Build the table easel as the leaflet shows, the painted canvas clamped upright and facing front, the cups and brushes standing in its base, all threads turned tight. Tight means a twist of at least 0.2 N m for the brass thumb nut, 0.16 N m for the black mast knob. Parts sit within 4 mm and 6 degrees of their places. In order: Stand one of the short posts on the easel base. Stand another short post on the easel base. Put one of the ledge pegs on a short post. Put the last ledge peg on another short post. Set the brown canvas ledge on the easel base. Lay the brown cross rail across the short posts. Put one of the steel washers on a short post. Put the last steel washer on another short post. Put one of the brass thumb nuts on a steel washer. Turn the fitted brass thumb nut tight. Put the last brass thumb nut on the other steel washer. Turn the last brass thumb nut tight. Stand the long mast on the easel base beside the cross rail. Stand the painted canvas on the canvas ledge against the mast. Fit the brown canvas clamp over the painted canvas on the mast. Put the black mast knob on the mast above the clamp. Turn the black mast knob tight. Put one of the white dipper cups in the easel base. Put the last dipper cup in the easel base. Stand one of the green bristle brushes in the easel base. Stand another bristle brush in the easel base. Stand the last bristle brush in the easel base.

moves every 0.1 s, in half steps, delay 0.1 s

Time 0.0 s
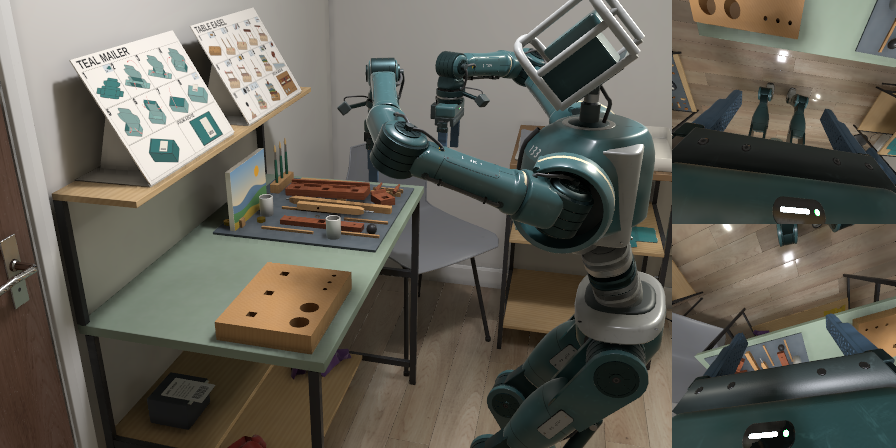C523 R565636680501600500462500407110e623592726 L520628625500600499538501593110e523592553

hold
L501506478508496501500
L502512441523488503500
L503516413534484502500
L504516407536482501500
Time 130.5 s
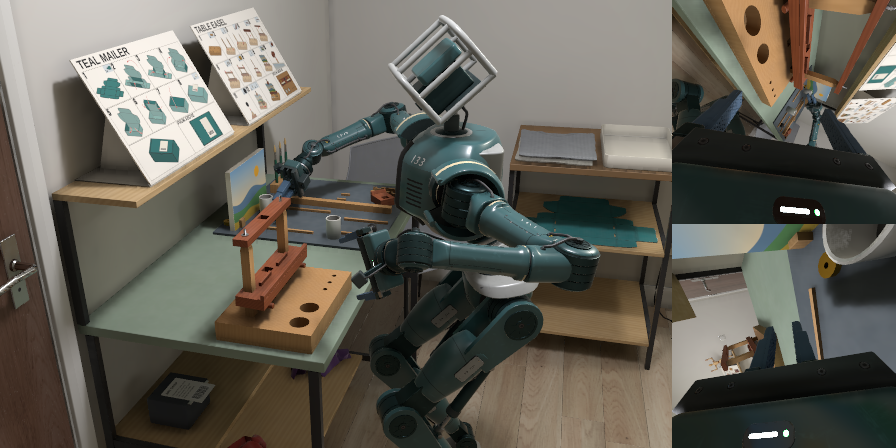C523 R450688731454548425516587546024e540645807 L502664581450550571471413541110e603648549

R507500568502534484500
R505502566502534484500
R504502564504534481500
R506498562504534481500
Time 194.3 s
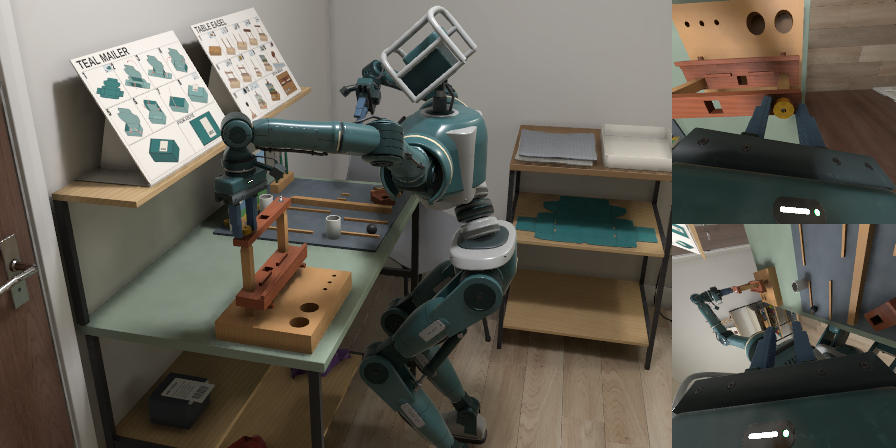C523 R510640778474550417515587548024e585642857 L447647591501600500454500411036e519605607

L500500500500388500500
L500500500500390500500
L500500500500390500500
L500500500500388500500
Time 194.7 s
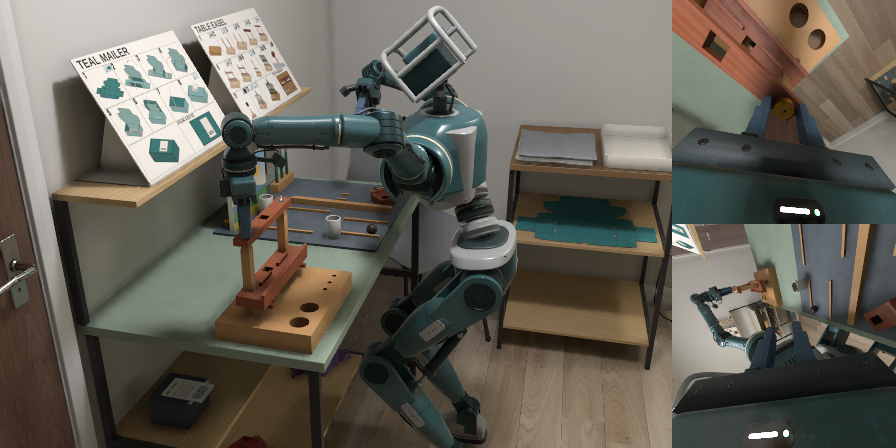C523 R510640778474550417515587548024e585642857 L447647591501600500533499406036e519601610

L500500500502388500500
L500500500502390500500
L500498500500390500500
L500500500500388500500
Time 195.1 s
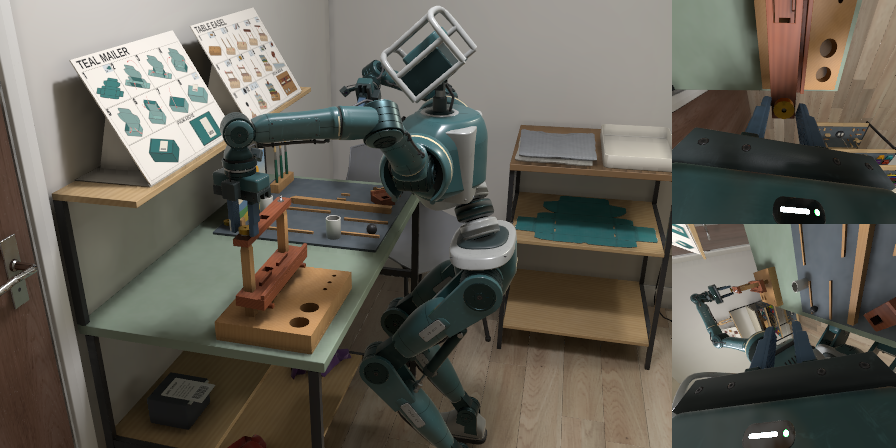C523 R510640778474550417515587548024e585642857 L447647591501600500591500459036e519596613

L500500500500388500500
L500500500500390500500
L500500500502390500500
L500500500502388500500e494490513
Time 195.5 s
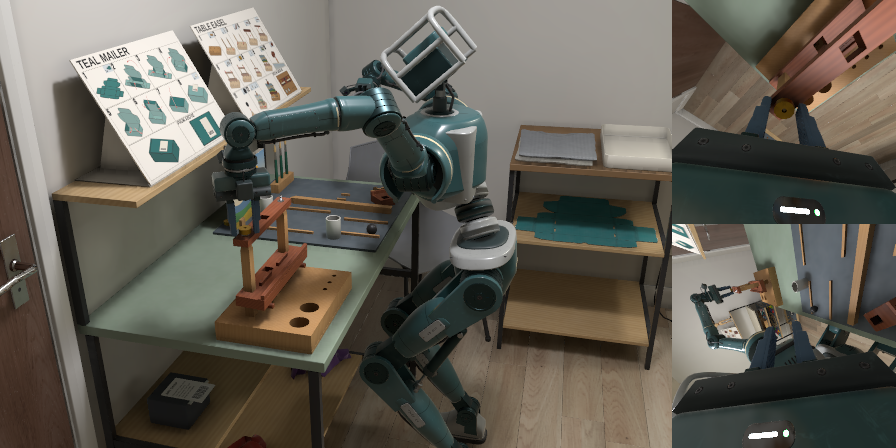C523 R510640778474550417515587548024e585642857 L447647591500600499592500539036e517592618

L500500500500388500500e498498500
L500500500500396500500
L500500500502434500500
hold
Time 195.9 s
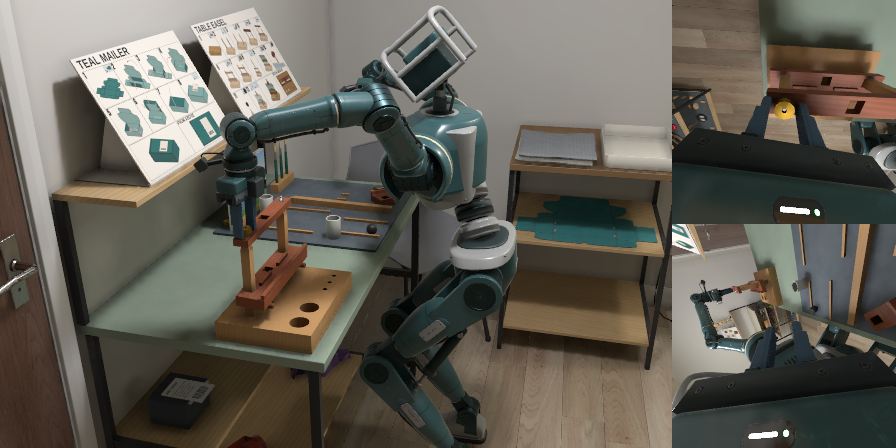C523 R510639778474550417515587548024e585642857 L447647591500600500540500592036e516590620

hold
hold
L500500500500500500464
hold
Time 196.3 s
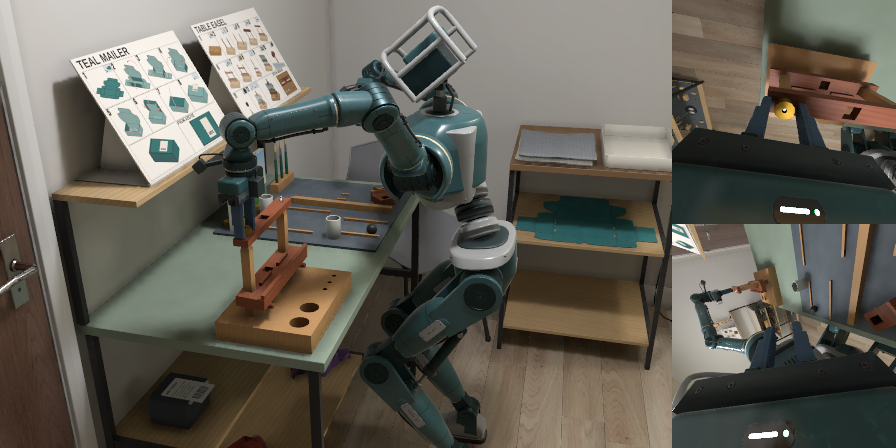C523 R510640778474550417515587548024e585642857 L447647591501600500536500593035e516590621

hold
hold
L500500500498522500500
L500500500498562500500
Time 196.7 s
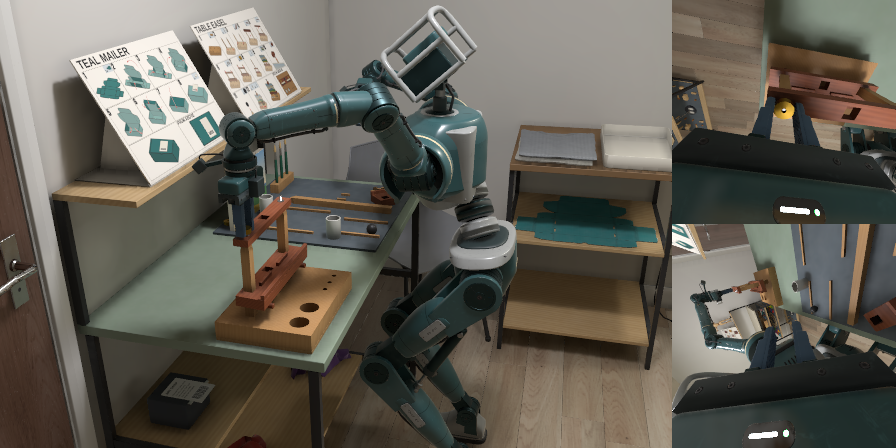C523 R510640778474550417515587548024e585642857 L447647591501600500537500593026e516590621

L500500500500590500500
L500500500500600500500
L500500500500600500500
L500500500500600500500
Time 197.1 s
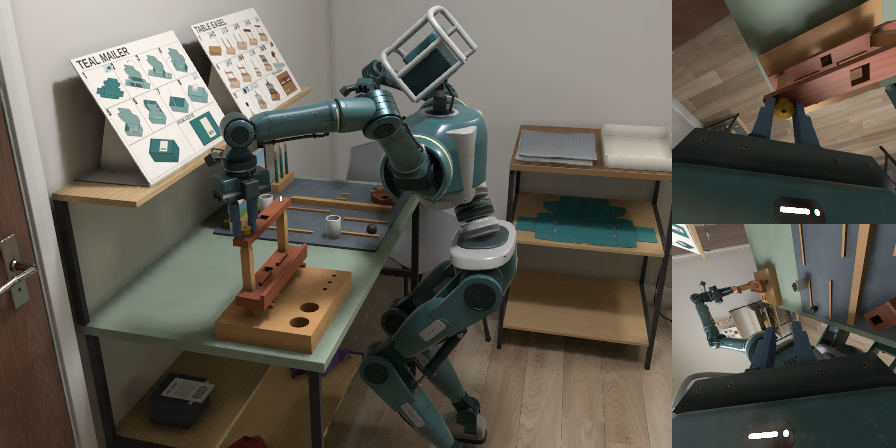C523 R510640778474550417515587548024e585642857 L447647591501600500586500552026e517592617

L500500500500600500500
L500500500500600500500
L502500500500600500500
L502500500500600500500
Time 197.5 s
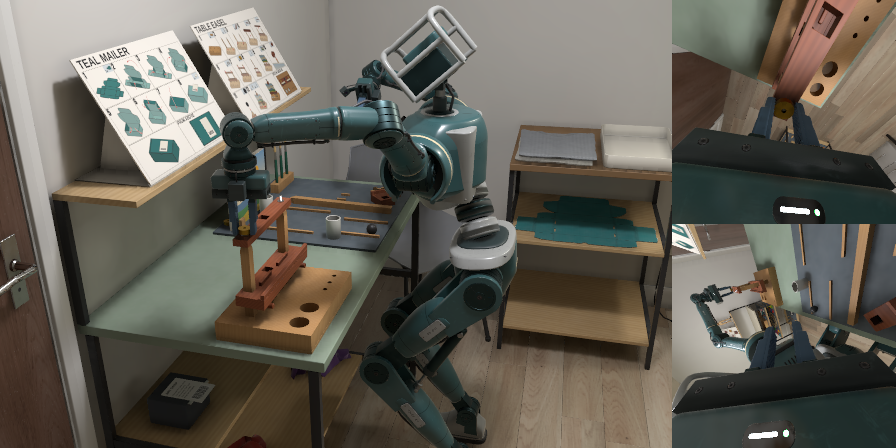C523 R510640778474550417515587548024e585642857 L447647591501600500598499482026e518597613

L502500500500600500500
L500500500500602500500
L500498500498602500500
L500498500498600500500
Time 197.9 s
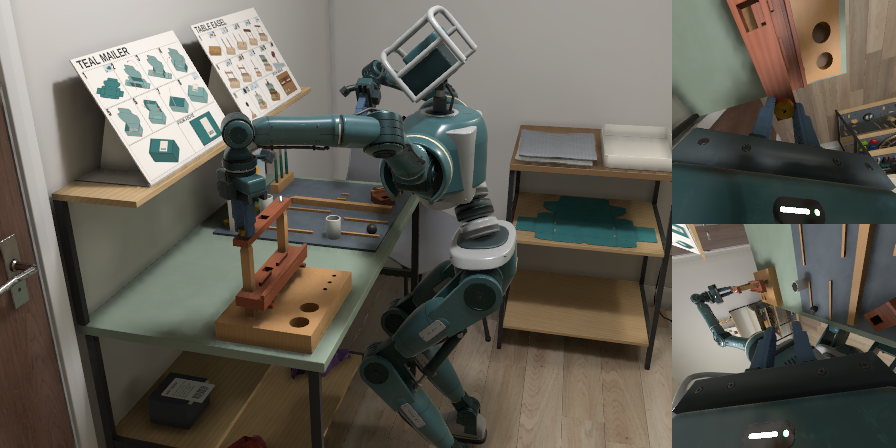C523 R510640778474550417515587548024e585642857 L447647590500600500560500420026e519601610

L500500500500586500500
L500500500500562500500
L502500502500558500500
L502500502498576500500
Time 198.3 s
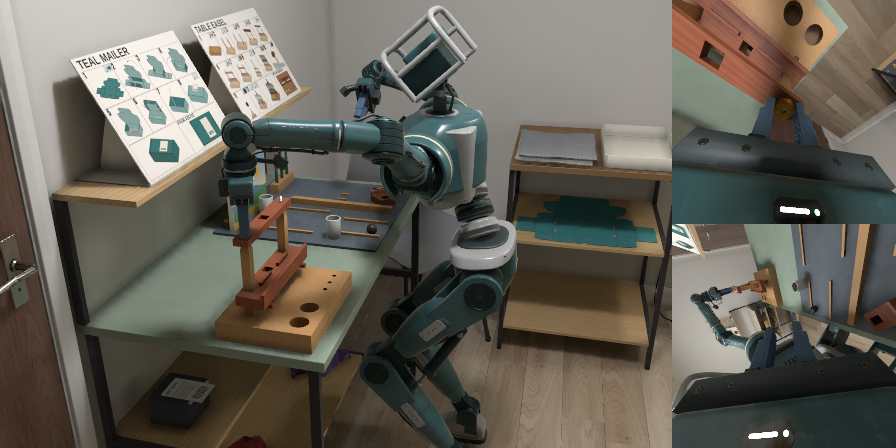C523 R510640778474550417515587548024e585642857 L447647591500600500508500400026e519604607

L500500500498594500500
L500500500500600500500
L500500500500600500500
L500500500500600500500
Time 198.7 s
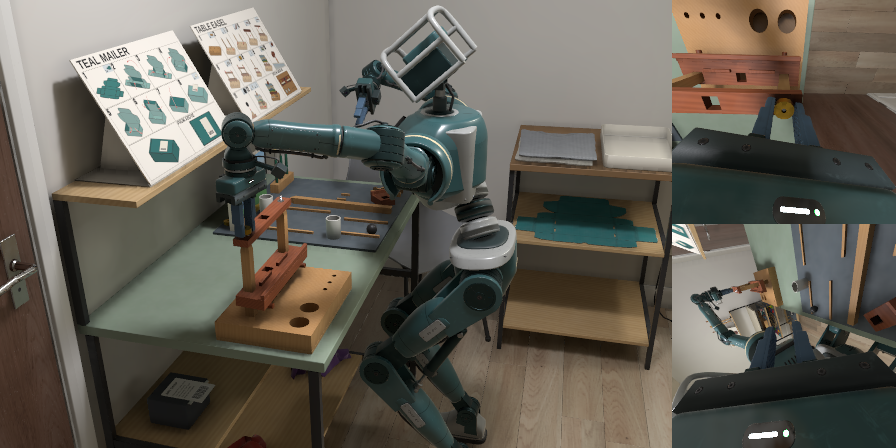C523 R510640778474550417515587548024e585642857 L447647591500600500444500417026e519607606

L500500500500600500500
L500500500500600500500
L500500500500602500500
L502500500500602500500
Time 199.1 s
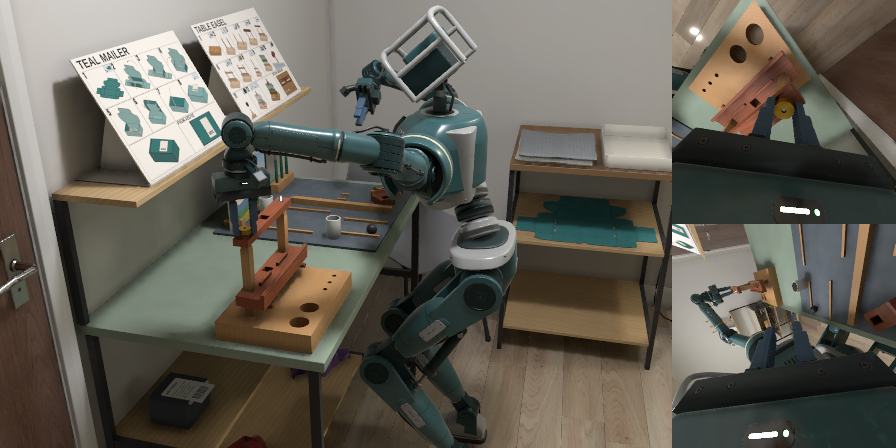C523 R510640778474550417515587548024e585642857 L447647591500600500403500476026e519610604

L502500500500600500500
L500500500498600500500e500498500
L500500500498600500500
L500500500498600500500
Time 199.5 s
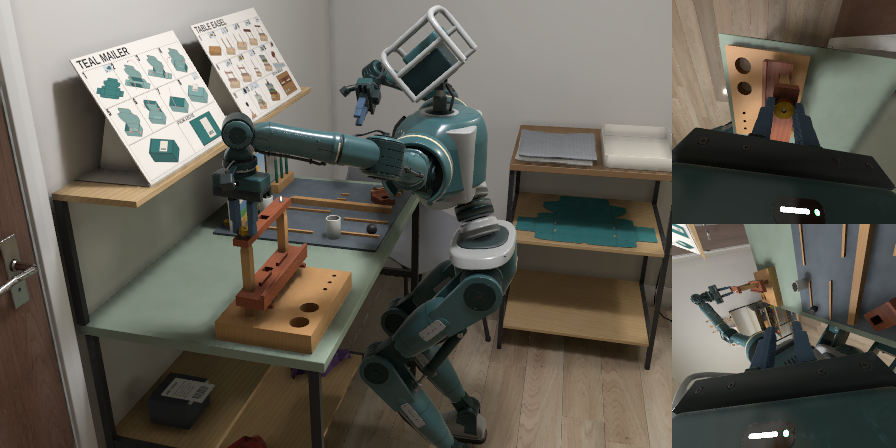C523 R510639778474550417515587548024e585642857 L447647591500600500412500548026e519612603

L500500500500580498500
L500500500500540498500
hold
L502500500
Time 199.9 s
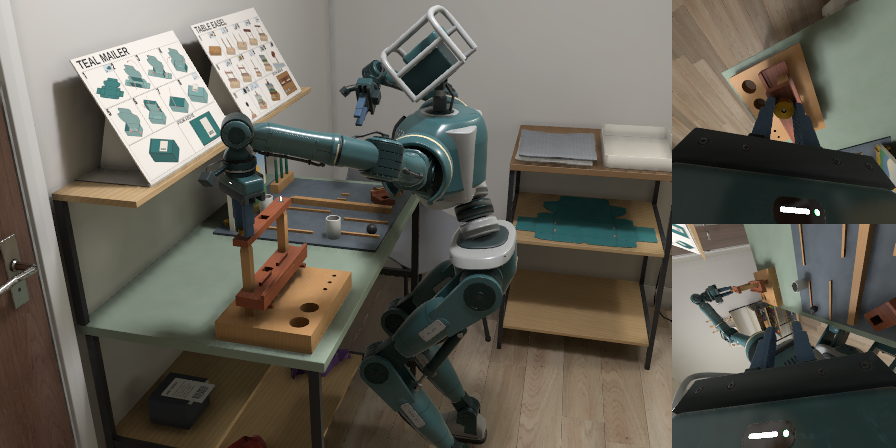C523 R510640778474550417515587548024e585642857 L447647591501600500442500581026e518612603

hold
hold
L500500500500500500510
L500500500500500500509
hold
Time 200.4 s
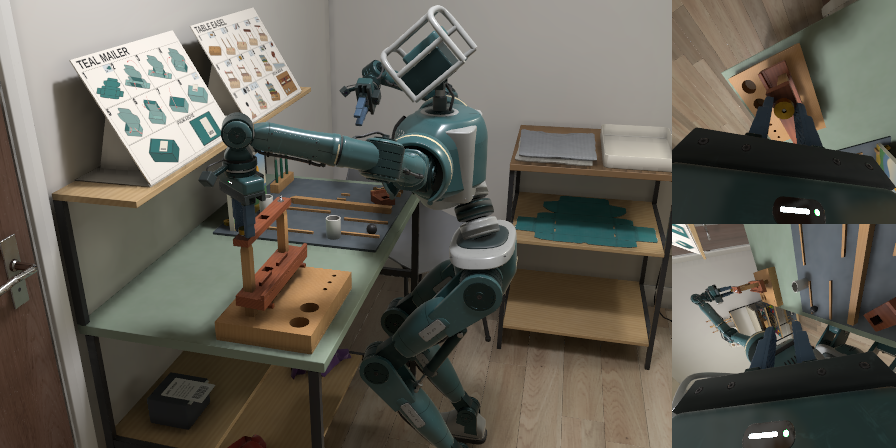C523 R510640778474550417515587548024e585642857 L447647591500600500441500581035e518613603

hold
L500500500500476498500
L500500500500436498500
L500500500500404500500
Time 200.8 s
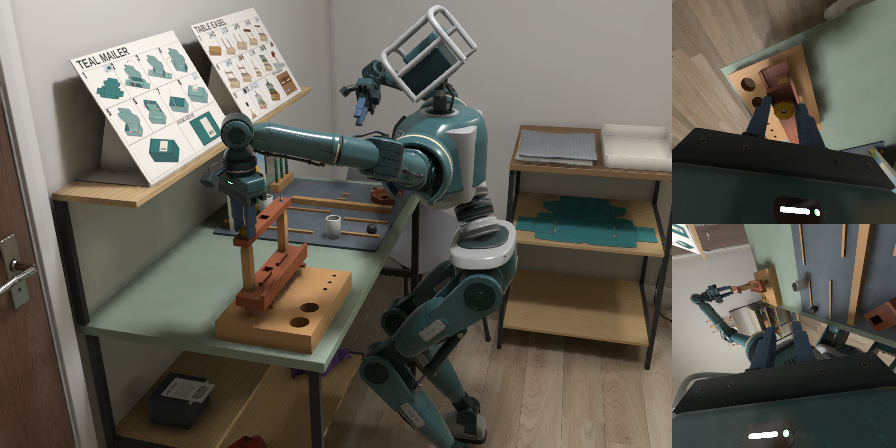C523 R510640778474550417515587548024e585642857 L447647591501600500432501573035e518612603

L500500500500394500500
L500498500500392500500
L500498500500392500500
L500500500500392500500
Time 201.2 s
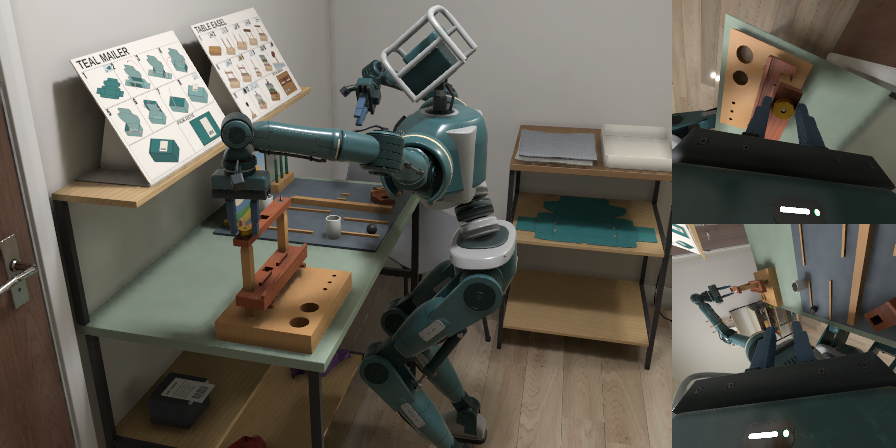C523 R510640778474550417515587548024e585642857 L447647591501600500400501505035e518609605

L500500500500392500500
L500500500502392500500
L500500500500392500500
L500500500500392500500
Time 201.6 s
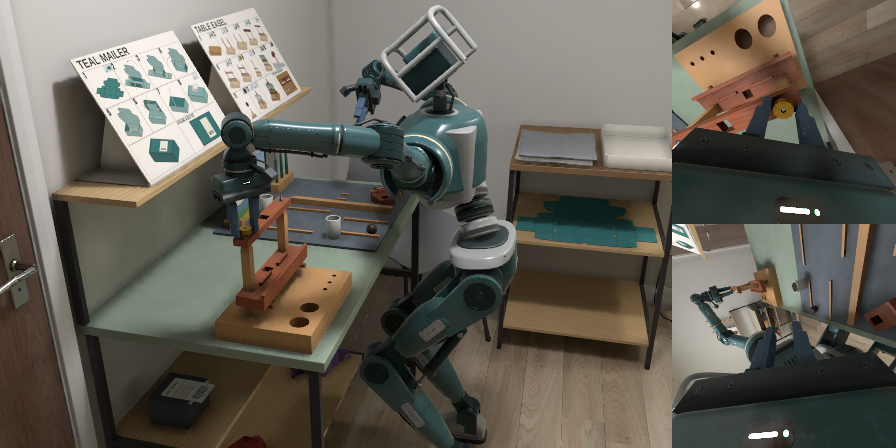C523 R510640778474550417515587548024e585642857 L447647591501600500426501432035e519606606

L500500500500392500500
L500500500500392500500
L500500500500392500500
L500500500500392500500
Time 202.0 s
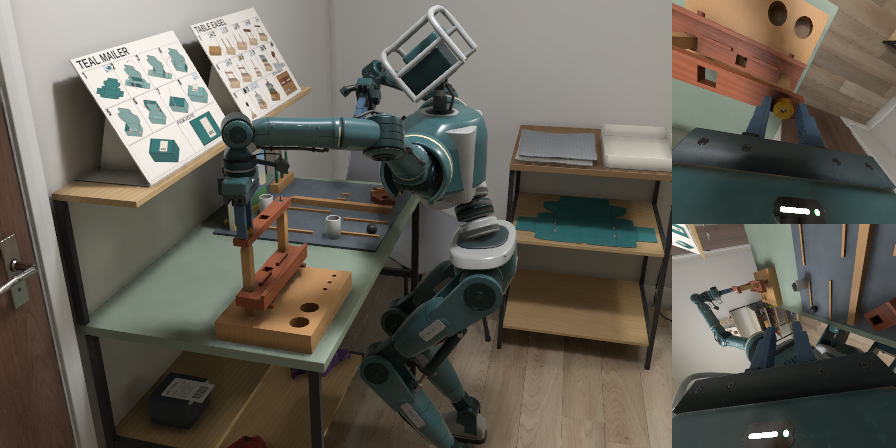C523 R510640778474550417515587548024e585642857 L447647591501600500496500400035e519602608

L500500500500392500500
L500500500502394500500
L500500500502394500500
L500500500500392500500
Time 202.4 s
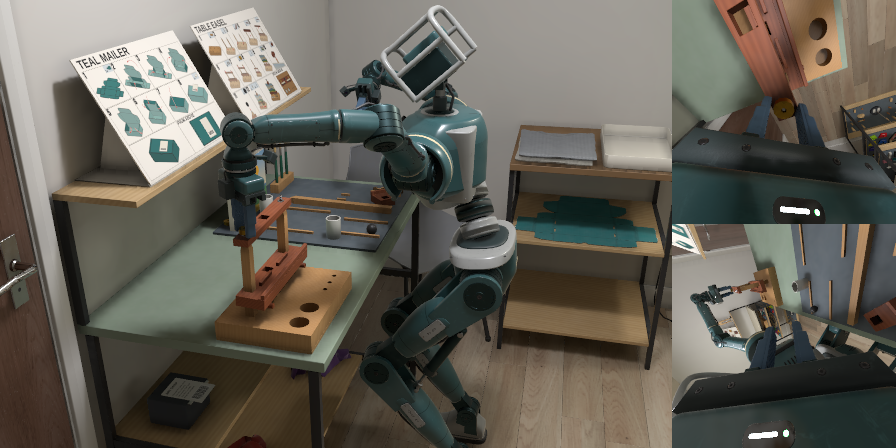C523 R510640778474550417515587548024e585642857 L447647591501600500568500427035e519598612

L500500500500392500500
L500500500500392500500
L500500500500392500500
L500498500500392500500
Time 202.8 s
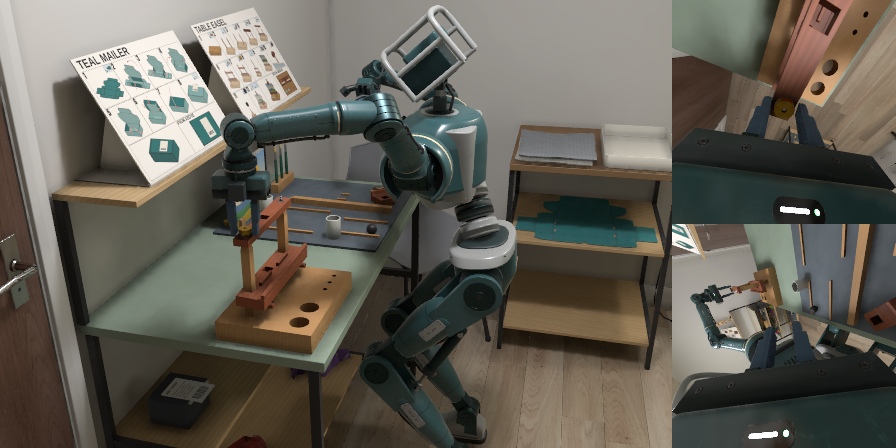C523 R510640778474550417515587548024e585642857 L447647590500600500600500497035e518594616

L500500500500392500500
L500500500502392500500e493492511
L500500500502392500500e498504498
L500500500502416500500
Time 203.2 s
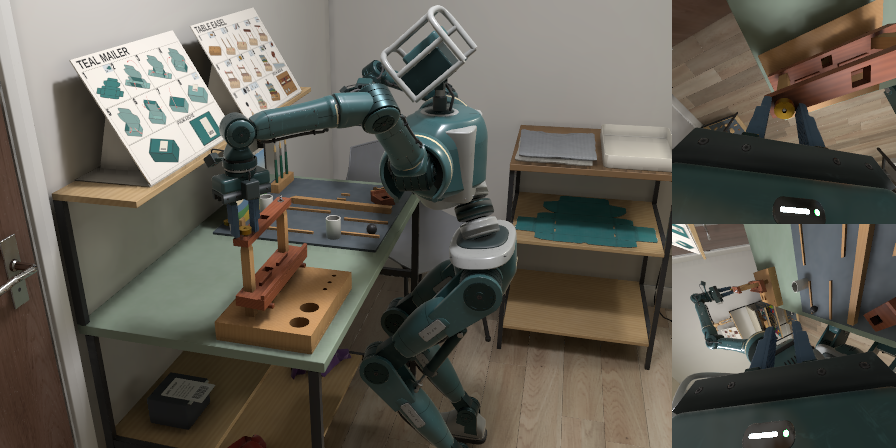C523 R510640778474550417515587548024e585642857 L447647591501600500572500569035e516590620

L500500500500458500500
hold
L500500500
hold
L500500500500500500465
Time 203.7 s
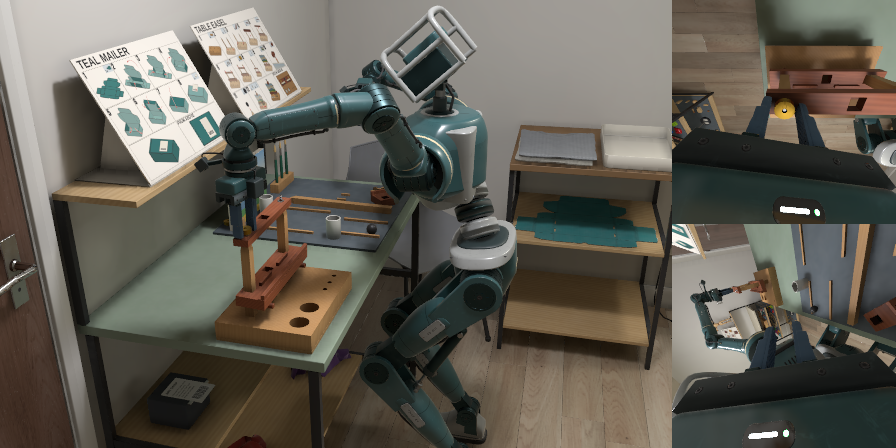C523 R510639778474550417515587548024e585642857 L447647591500600500550500587035e516590620

hold
hold
hold
L500500500500522500500
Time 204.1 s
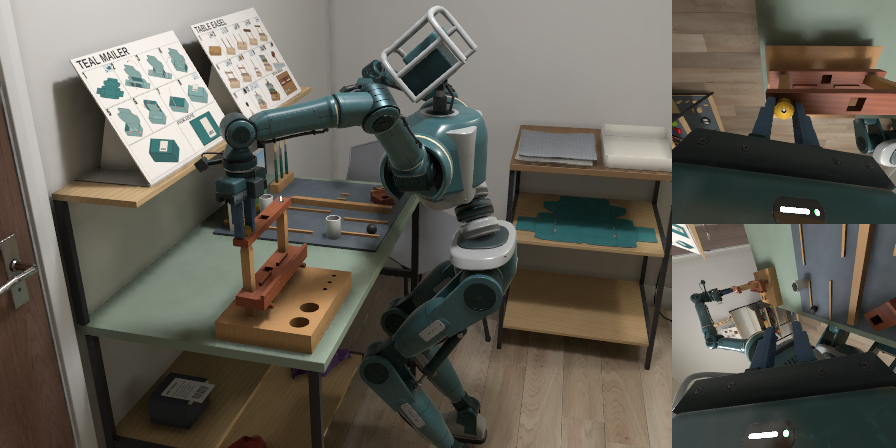C523 R510640778474550417515587548024e585642857 L447647591500600500550500587026e516590620

L500500500500560500500
L500500500500588500500
L500500500500596500500
L500500500500598500500
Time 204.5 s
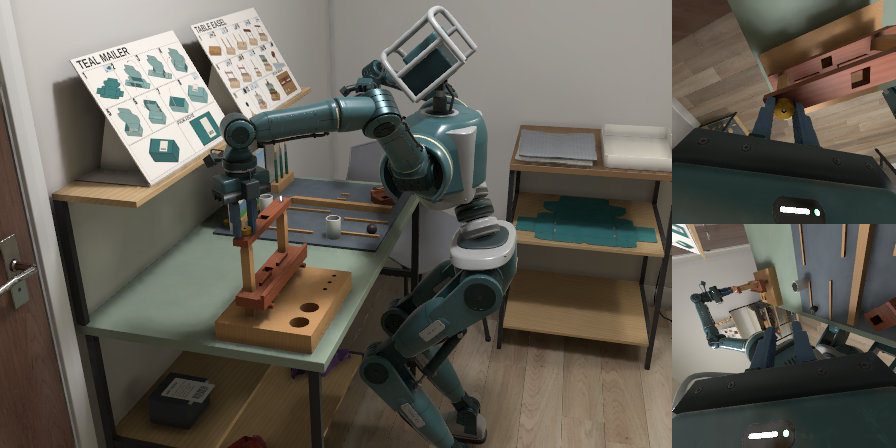C523 R510640778474550417515587548024e585642857 L447647591501600500583500555025e517592618

L500500500500598500500
L500500500500598500500
L500500502500598500500
L500500502500598500500
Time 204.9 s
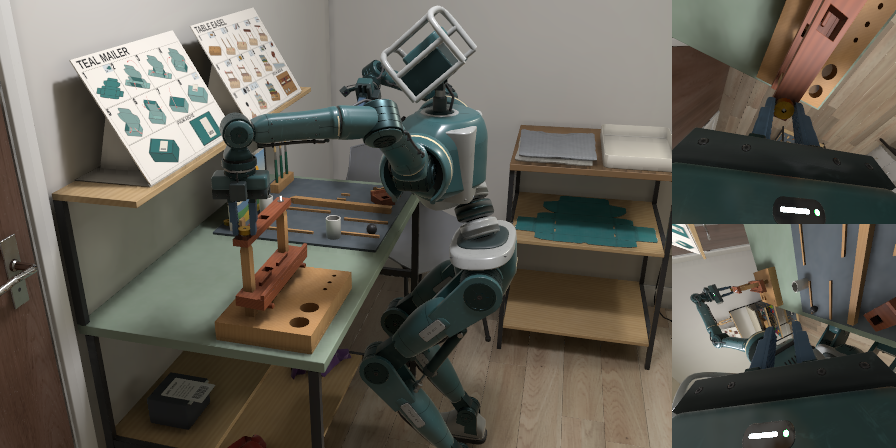C523 R510640778474550417515587548024e585642857 L447647590501600500599499487025e518596614

L500500500500598500500
L502500500500596500500
L502500500500596500500
L500500500498598500500
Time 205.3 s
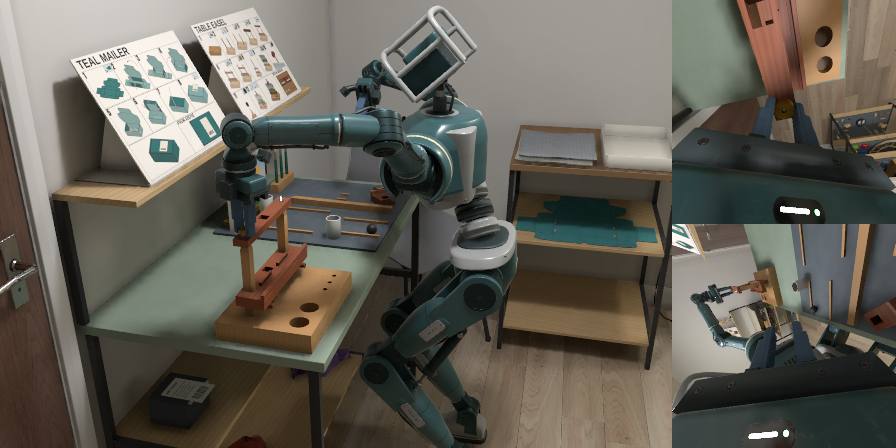C523 R510640778474550417515587548024e585642857 L447647591501600500567499425025e519600610

L500498500498598500500
L500500500500584500500
L500500500500562500500
L500500500500558500500
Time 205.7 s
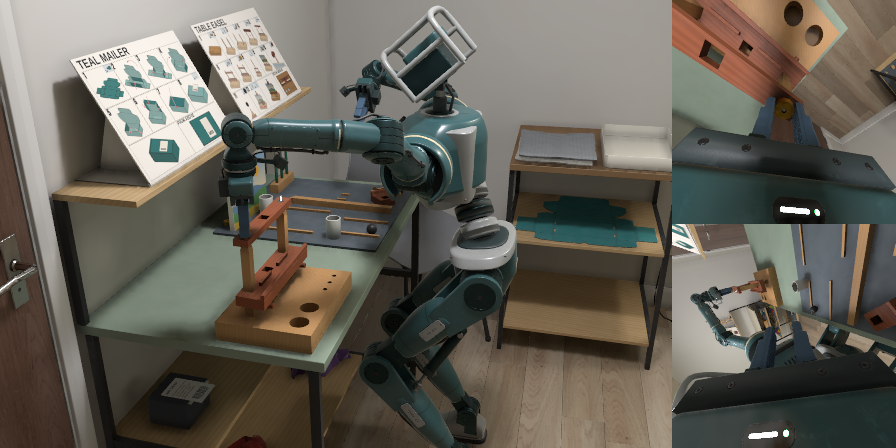C523 R510640778474550417515587548024e585642857 L447647591501600500508500400025e519604608

L502500500500574500500
L502500500500590500500
L500500500500596500500
L500500500500598500500
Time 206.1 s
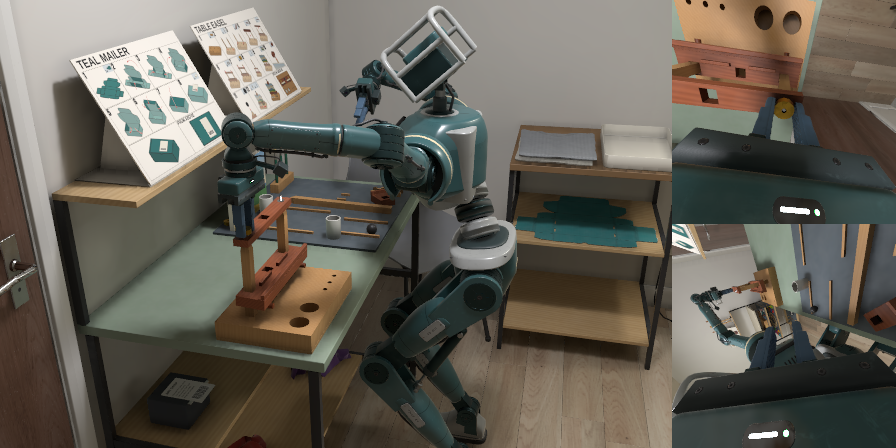C523 R510640778474550417515587548024e585642857 L447647591501600500454500411025e519606606

L500500500500598500500
L500500500500598500500
L500500500500598500500
L500500500500584500500
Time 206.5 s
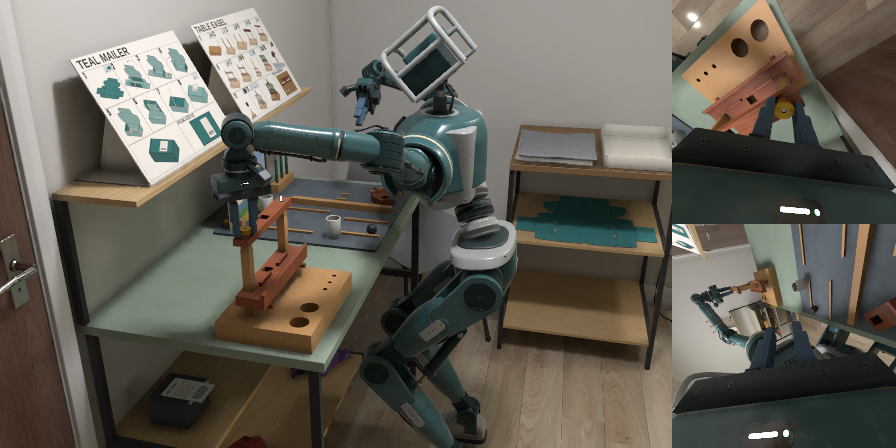C523 R510640778474550417515587548024e585642857 L447647591501600500407501463025e519609605

L502500500500560500500
L500500500500484500500
hold
hold
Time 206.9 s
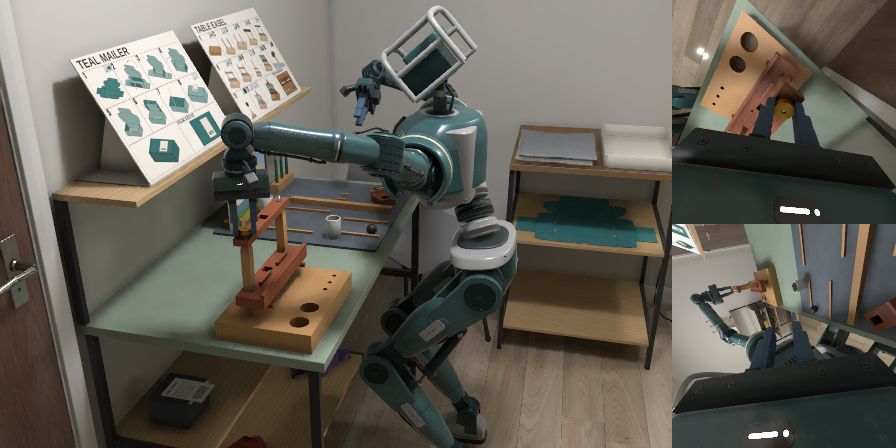C523 R510640778474550417515587548024e585642857 L447647591501600500402501480026e519610604

hold
hold
L500500500500514500500
L500500500500532500500
L500500500500542500500
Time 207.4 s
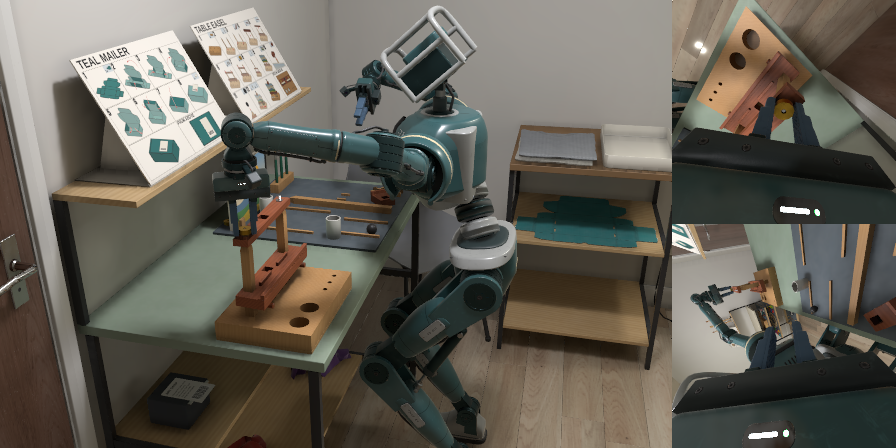C523 R510640778474550417515587548024e585642857 L447647591501600500402501482025e518610604

L500500500500544500500
L502500500500534500500
L502500502500524500500
L502500502500520500500
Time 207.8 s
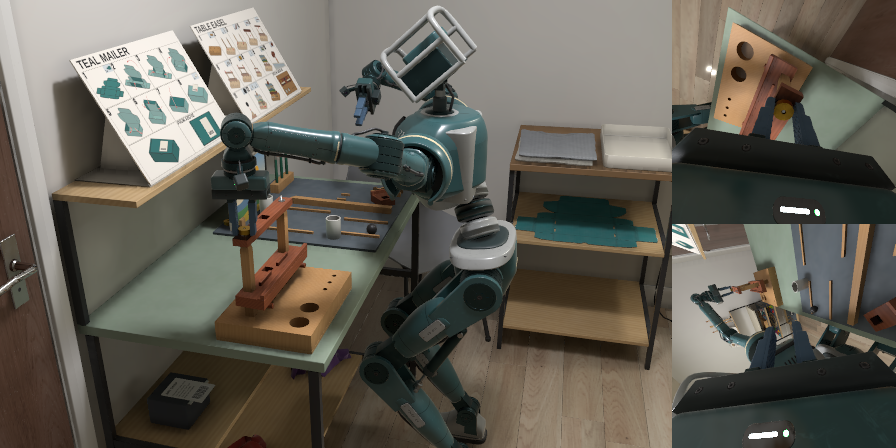C523 R510640778474550417515587548024e585642857 L447647590501600500400501508026e518611604

L500500500500518500500
L500500500500516500500
L500500500500516500500
L502500500500516500500
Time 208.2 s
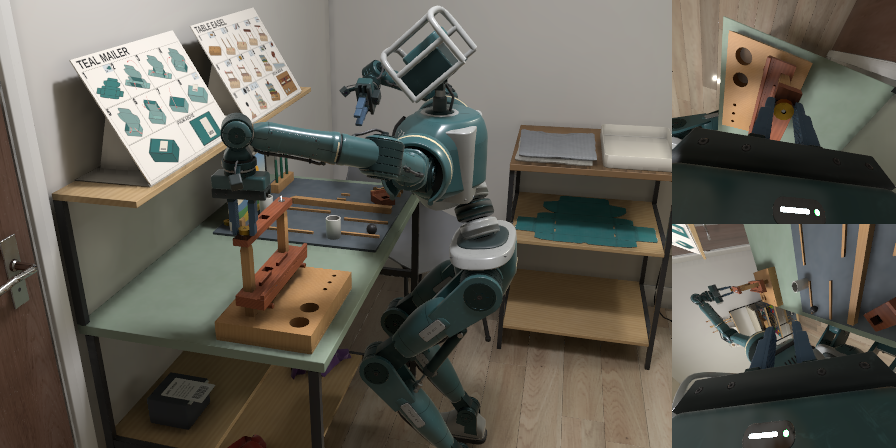C523 R510640778474550417515587548024e585642857 L447647591501600500402501520026e518611604

L502500500500516500500
L500500500500516500500
L500500500500516500500
L500500500500514500500
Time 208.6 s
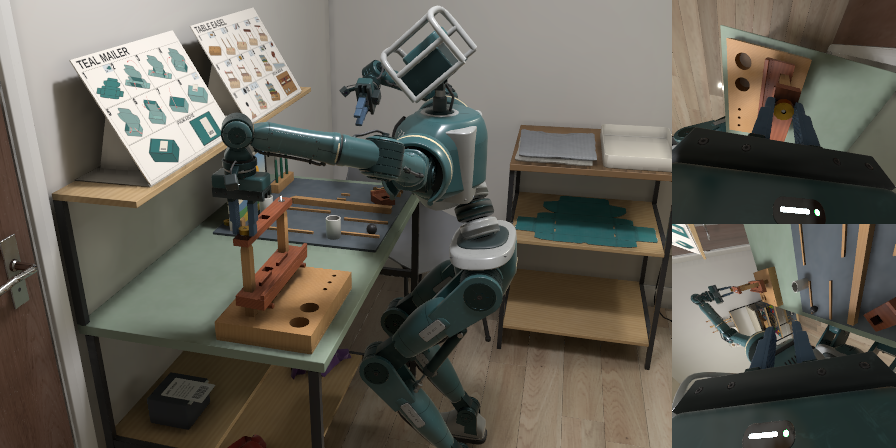C523 R510640778474550417515587548024e585642857 L447647591501600500405501531026e518612604

L500500500500514500500
hold
hold
hold
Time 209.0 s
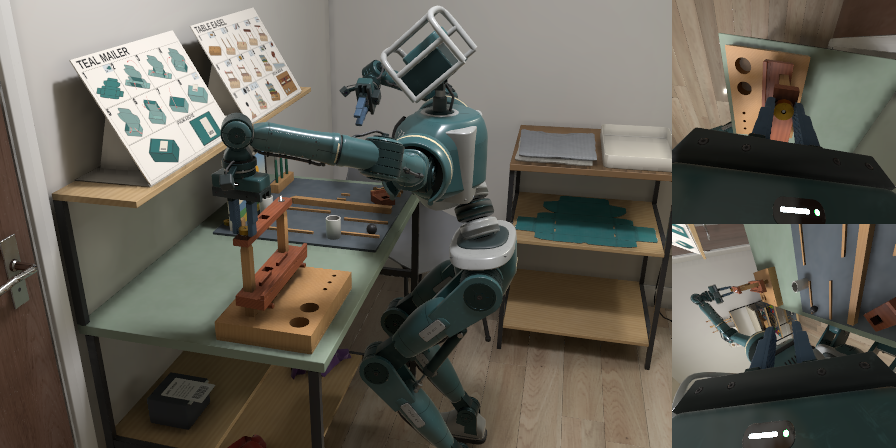C523 R510640778474550417515587548024e585642857 L447647590501600500408501539026e518612604

L502500500500500500511
hold
hold
hold
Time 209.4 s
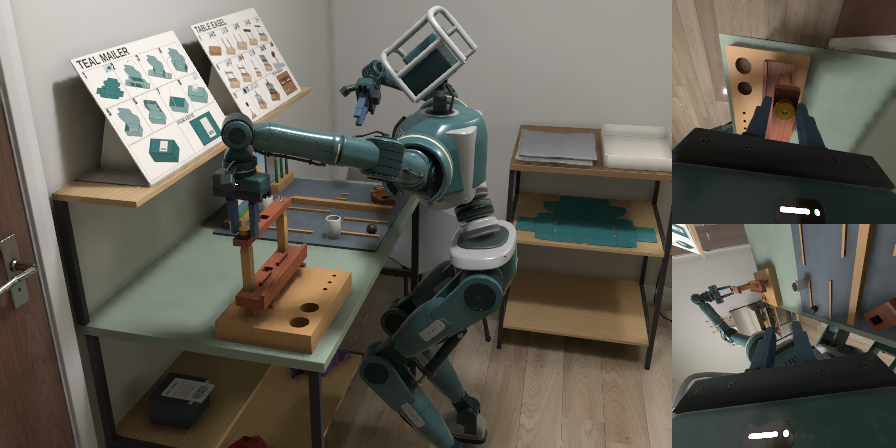C523 R510640778474550417515587548024e585642857 L447647590500600500408500539037e518612603

L498492502
L498478502
L500466500
L500464500e496470519
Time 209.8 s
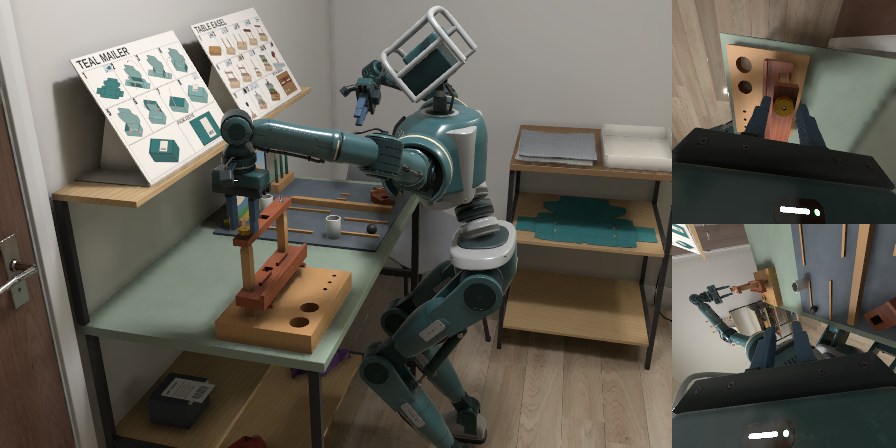C523 R510640778474550417515587548024e585642857 L447644591501600500408501539037e518611604

L500472500e498472516
Le501484510
hold
hold
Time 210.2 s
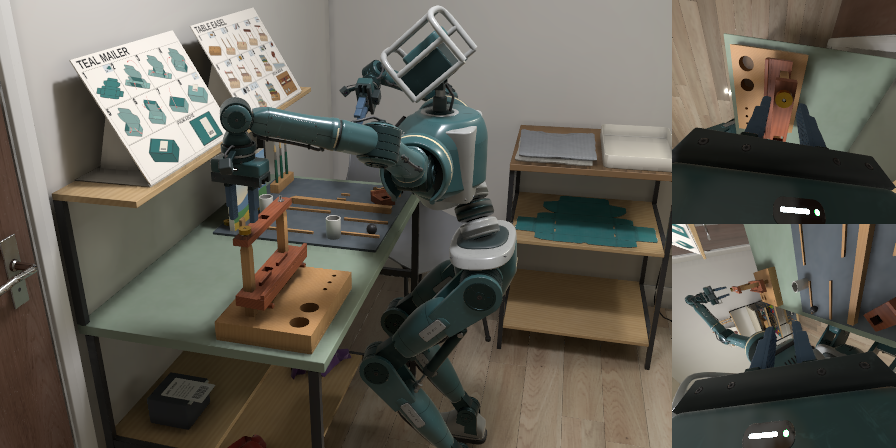C523 R510640778474550417515587548024e585642857 L447640591501600500408501539037e517606607

hold
L514492514508494513500e538502485
L526488531517486524500e573514470
L532490540522482527500
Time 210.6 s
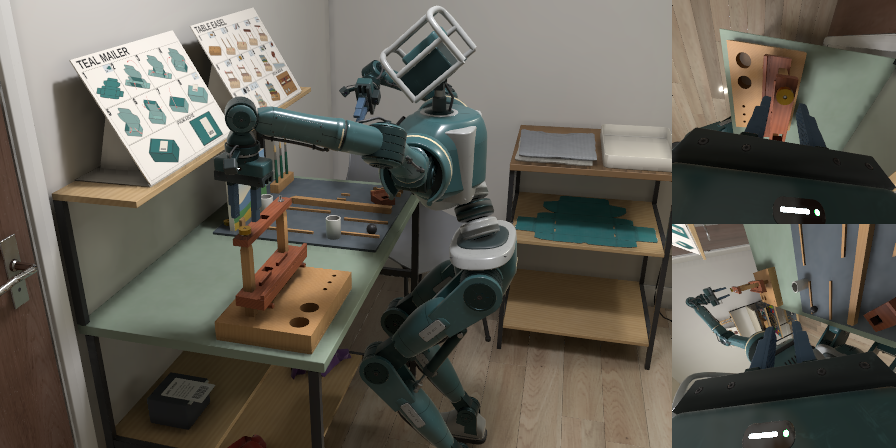C523 R510640778474550417515587548024e585642857 L449639593494600503407494536037e520606606

L524498543523482523500
L516500544525482521500
L510498543527482519500
L506496544529482518500
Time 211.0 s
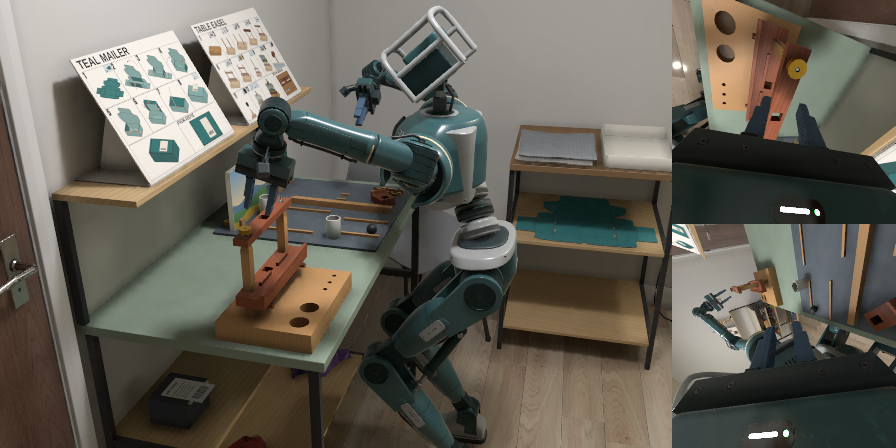C523 R510640778474550417515587548024e585642857 L453638602476595518406472520037e535614599

L500494542530482516500
L492492543530480516500
L486490546530480514500
L480492547530480514500
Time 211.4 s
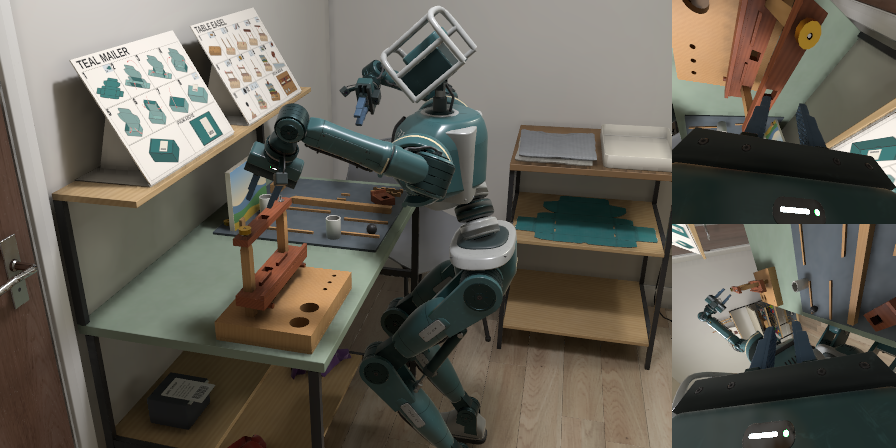C523 R510640778474550417515587548024e585642857 L453637611461586533409459499037e543619596

L474494548530482512500
L466500549530482510500
L460504552532482510500
L456506552534480510500
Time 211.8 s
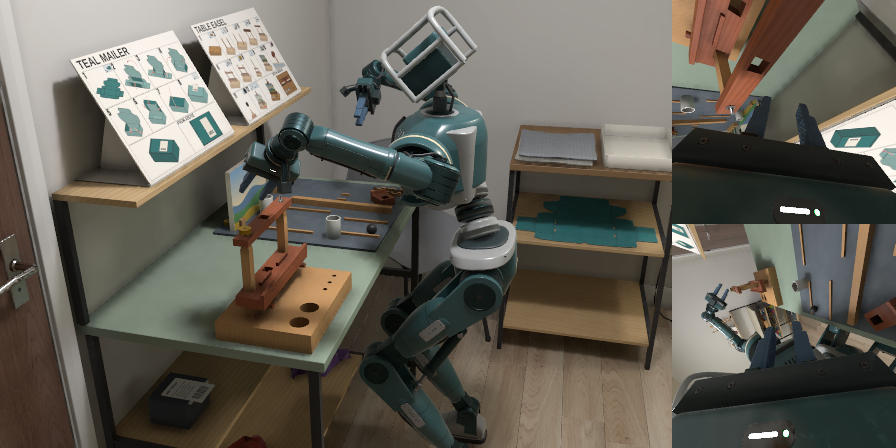C523 R510640778474550417515587548024e585642857 L446637622449573544414454477037e545623596

L454506552533480508500
L454508552531482508500
L456508548529482506500
L474504530521488503500
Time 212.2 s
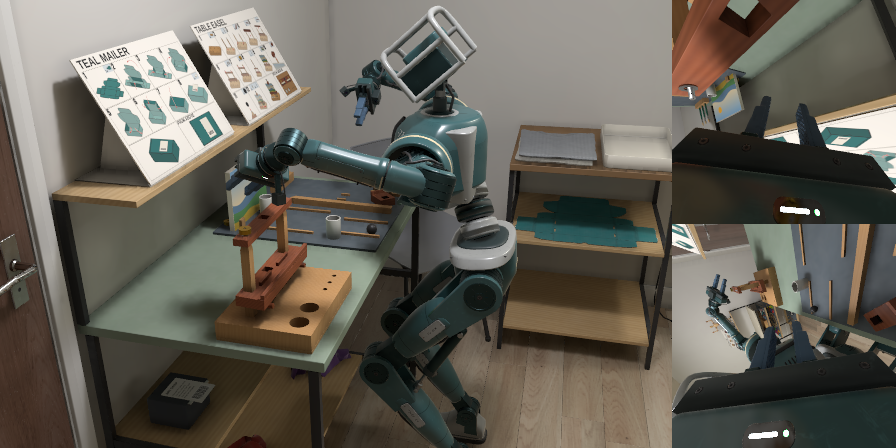C523 R510640778474550417515587548024e585642857 L437638633438559552422457455037e543625595

hold
L500500500500500502500
hold
L500500500
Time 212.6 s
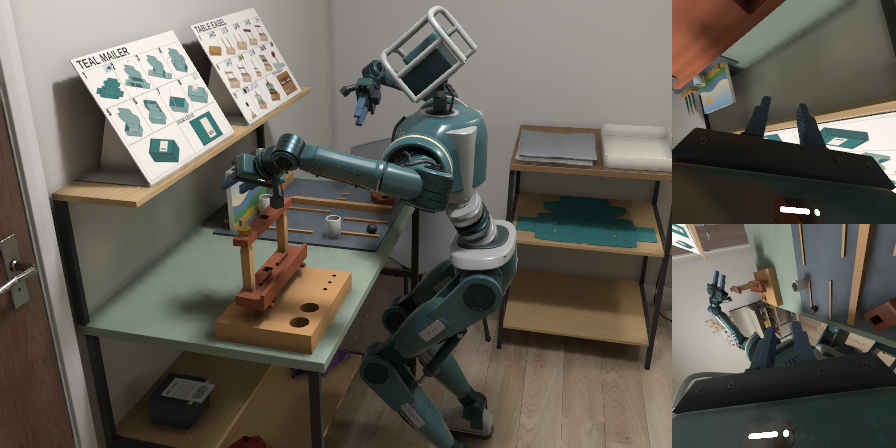C523 R510640778474550417515587548024e585642857 L435639635435555553424459449037e542626595

B499500499
B493499494
B482496484
B468494471
B455493460
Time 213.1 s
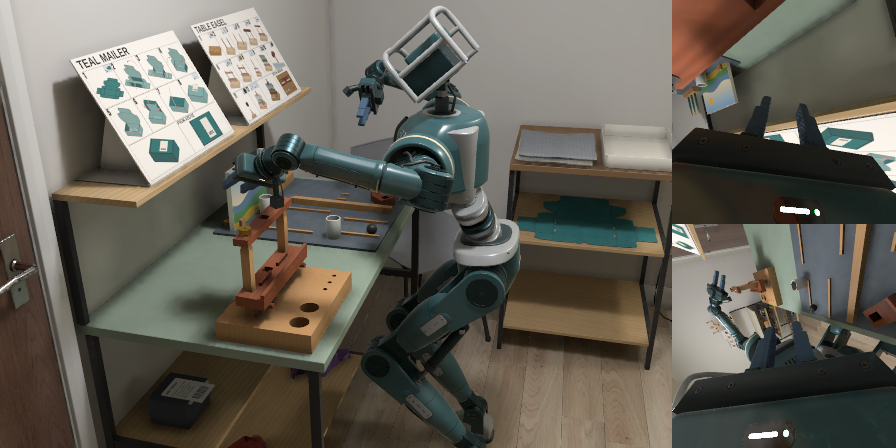C523 R514640779472550418516586548024e591642856 L436639638437555554423459451037e543626595

B446492452
B440491447
B438490444
B438491444
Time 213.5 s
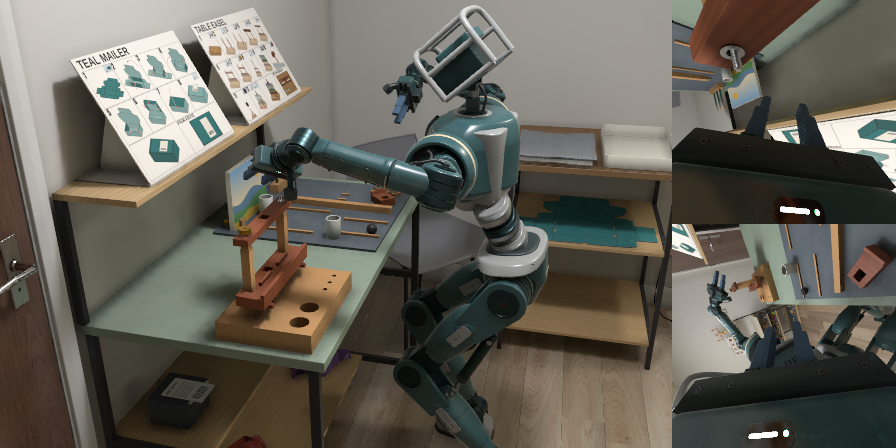C523 R544640782462550422522587545024e630642848 L448639653444555562417459462037e548626596

B442491447
B448492453
B458493462
B470495473
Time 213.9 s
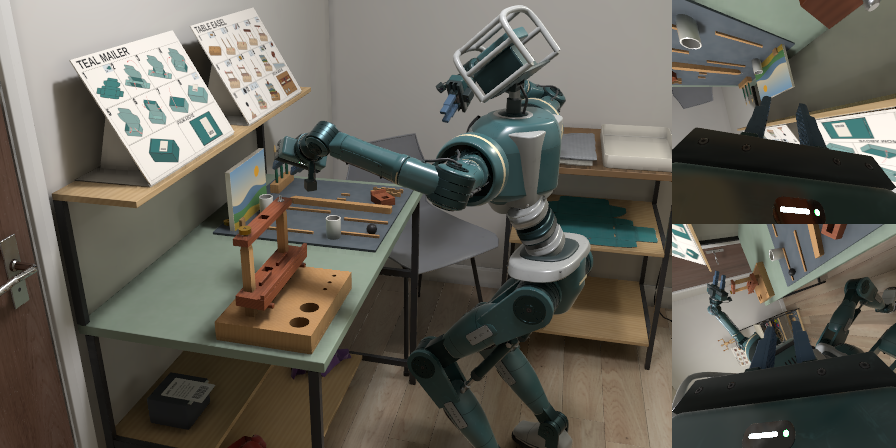C523 R579639781450550429529587541024e675642833 L464639669455555570412459475037e554626597

B483497485
hold
hold
hold
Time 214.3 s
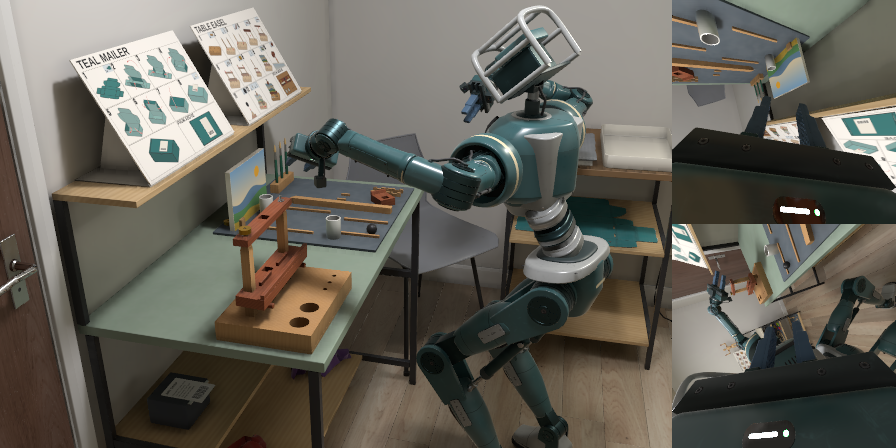C523 R591639779446550432531587539024e689642826 L470639673458555573411459480037e556626597

hold
hold
hold
hold
